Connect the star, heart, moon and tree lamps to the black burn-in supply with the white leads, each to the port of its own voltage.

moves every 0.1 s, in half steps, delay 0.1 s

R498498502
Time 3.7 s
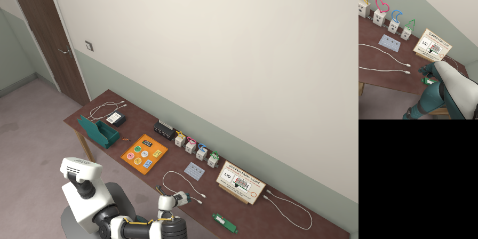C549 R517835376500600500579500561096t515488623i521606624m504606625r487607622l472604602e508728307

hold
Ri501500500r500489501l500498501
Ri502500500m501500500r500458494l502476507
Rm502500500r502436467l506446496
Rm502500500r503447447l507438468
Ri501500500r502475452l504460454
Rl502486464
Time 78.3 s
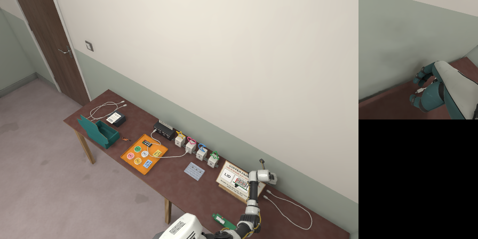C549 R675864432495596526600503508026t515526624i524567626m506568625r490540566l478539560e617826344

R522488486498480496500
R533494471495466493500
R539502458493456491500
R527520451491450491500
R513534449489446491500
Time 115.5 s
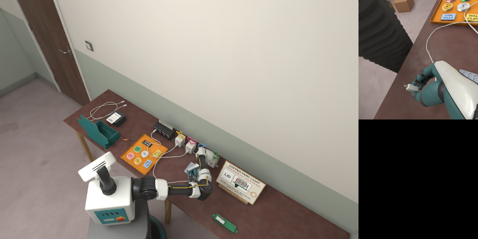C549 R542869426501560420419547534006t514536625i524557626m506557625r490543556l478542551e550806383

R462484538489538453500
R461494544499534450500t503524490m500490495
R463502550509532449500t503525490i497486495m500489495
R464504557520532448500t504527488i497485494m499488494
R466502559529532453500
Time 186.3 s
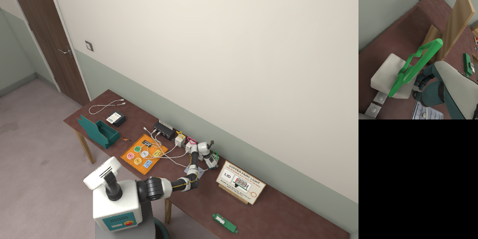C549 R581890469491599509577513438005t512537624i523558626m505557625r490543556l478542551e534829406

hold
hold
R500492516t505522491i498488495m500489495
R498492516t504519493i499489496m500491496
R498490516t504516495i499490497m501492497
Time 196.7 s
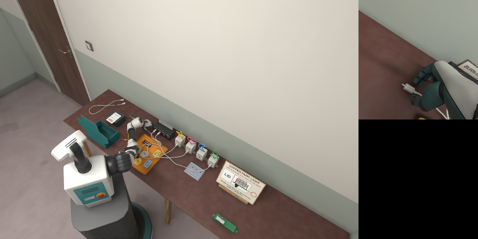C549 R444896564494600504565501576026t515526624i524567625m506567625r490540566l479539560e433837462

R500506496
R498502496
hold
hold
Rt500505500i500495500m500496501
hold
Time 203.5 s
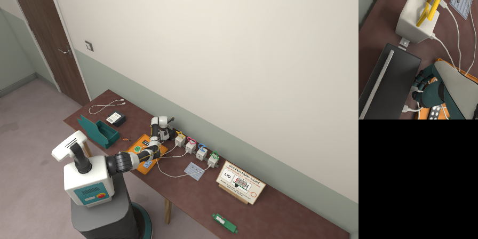C549 R483890537459585534552552432005t513535624i525555626m506557625r490542556l478542551e469831459

hold
hold
R502494502
R503494506
R505494509
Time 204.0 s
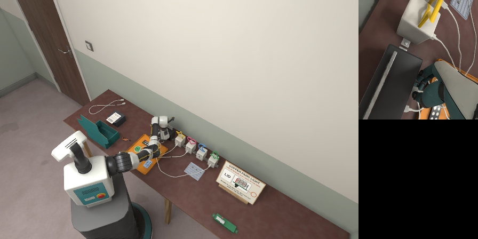C549 R483890538459585534552552432005t513536624i525555626m506557625r490542556l478542551e468830460

R507492511
R507492513
R507492515
hold
hold
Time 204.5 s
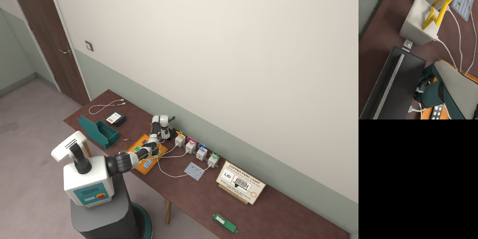C549 R484890540458585533552552432005t511536624i525555626m505557625r490542556l478542551e466828464

hold
R502492504
R498494500
R496494496
R495494491
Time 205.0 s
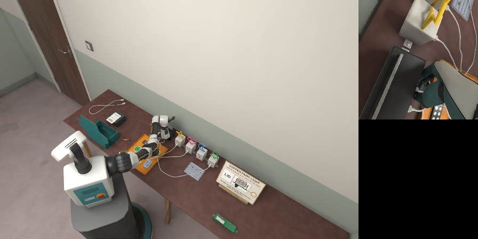C549 R484890539459585534552552432005t512536624i525555626m505557625r490542556l478542551e466828463

hold
hold
Rr500501500
Rt504518493i497492496m500494496r500500501l500499501
Rt503503498i498502499m500503499r500499506l501498506
R497496494t502492500i499510499m501510500l501498505
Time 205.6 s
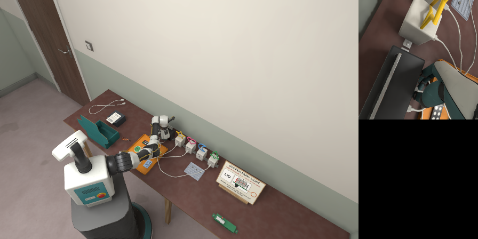C549 R484890539459585534552552432006t513536624i526556626m506557625r490543556l478542551e468829461

Rt502490501i500511500m500510501r500498508l501499507
Rt501489501i499511500m500509501r500499505
Rt500495500i499505500m500503500r500499503
Rt500499500i499501500r500500502
R500494498i500499500r500500501
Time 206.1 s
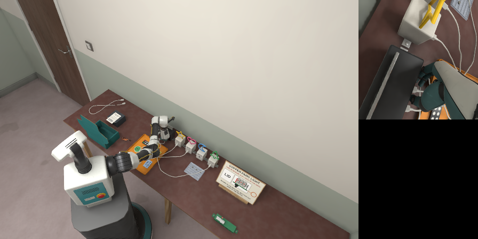C549 R483890538459585534552552432028t515525624i524569625m506568625r490540565l479539559e468830461

R505478488
R508460483
R511450493500500496500
R513442513501500490500
R518430540502500478500
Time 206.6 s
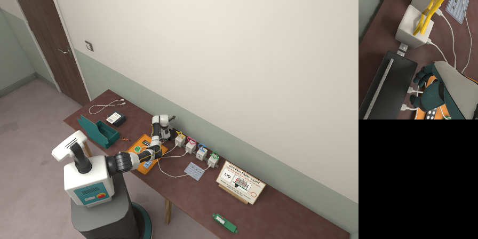C549 R486884537460585534553552432027t515526624i524568625m506567625r490540566l479540559e472829458

R520422560501500468500
R521414565500500464500
R531400568502498460500i504488499
R516430542497494468500i501496500
R505450525499494476500i500499500
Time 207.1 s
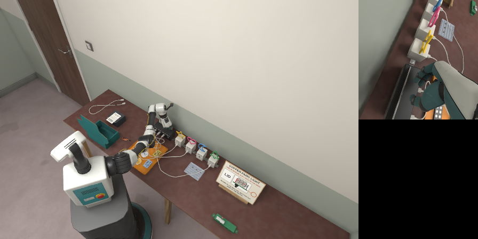C549 R492863551484593534564536432027t515526624i524568625m506568625r490540566l479540559e458816475

R499470508499498488500
hold
R497494494500500498500
hold
hold
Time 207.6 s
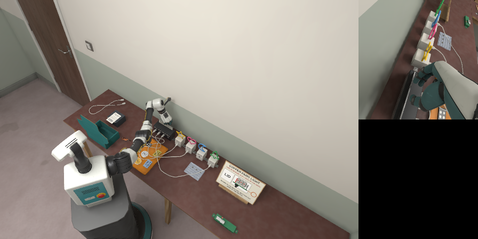C549 R493857555493594532569528433026t515526624i524567625m506568625r490540566l479540559e454812479

B504503499
B510508498
B517513496
B523518494
B529523492
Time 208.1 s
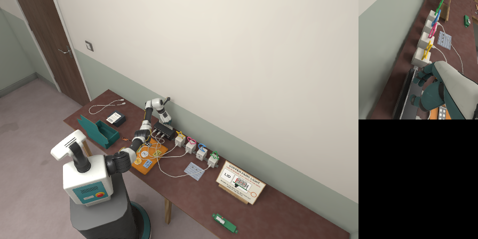C549 R491857556493594533569528433026t515526624i524567625m506568625r490540566l479540559e450812481

B534527491
B538529490
B542532489
B544534489
B546535488
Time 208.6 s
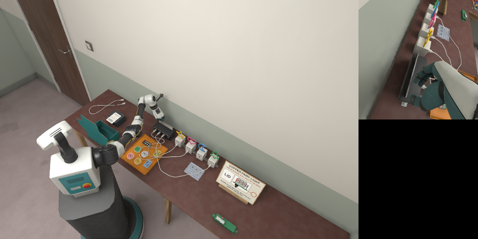C549 R475857566495594533567528431026t515526624i524567625m506568625r490540566l479540559e433812492

B545534488
B544534489
R500496496 B542532490
B540530490
B535527490
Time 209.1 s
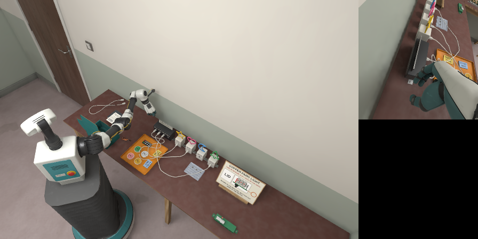C549 R457857580496594533564527428026t515526624i524567625m506568625r490540566l479540559e412812508

B529523492
B524519494
B518514495
B512509497
B505504499
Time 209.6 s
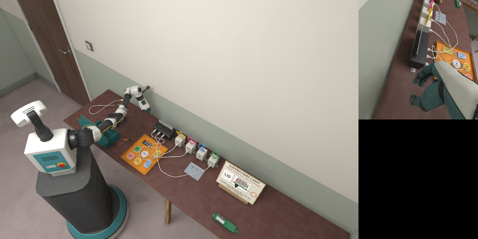C549 R446857589497594533561527426026t515526624i524567625m506568625r490540566l479540559e399812517

B504504499
B509509497
B516516495
B524523493
B530530492
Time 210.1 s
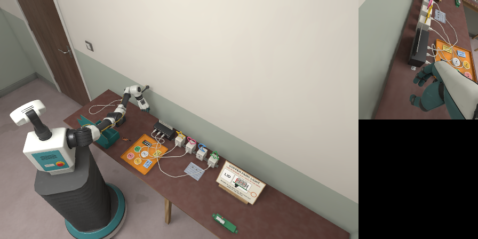C549 R444857590497594533560528425026t515526624i524567625m506568625r490540566l479540559e394812521

B535535490
B539538489
B543541487
B544542487
B544543487
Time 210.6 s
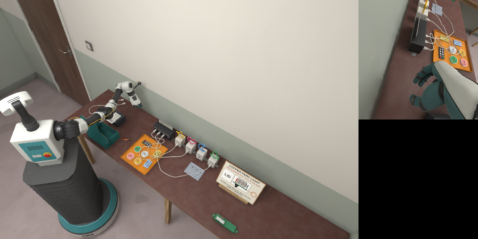C549 R425857601499594533558528423026t515526624i524567625m506568625r490540566l479540559e374812533

B543542488
B542541488
B539538488
B534533490
B529529492
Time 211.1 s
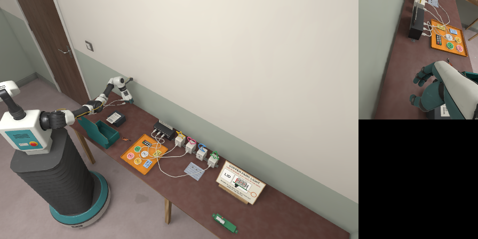C549 R405857615501594533554527420026t515526624i524567625m506568625r490540566l479540559e351812549

B523523493
B517516495
B510509497
B504504499
B505507498
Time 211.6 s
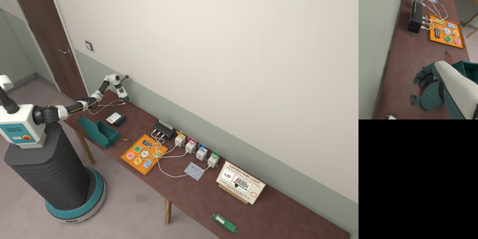C549 R396857622501594533552527419026t515526624i524567625m506568625r490540566l479540559e341812557

B511515496
B519524494
B525531492
B531538490
B536544489
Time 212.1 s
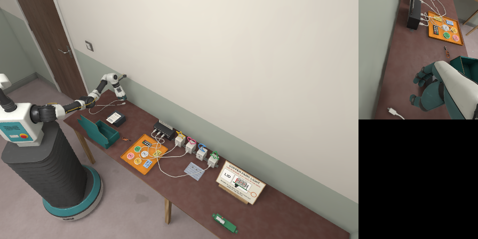C549 R389857625502594533550528418026t515526624i524567625m506568625r490540566l479540559e331812562

B539547487
B540549486
B540550487
B541550487
B539546487
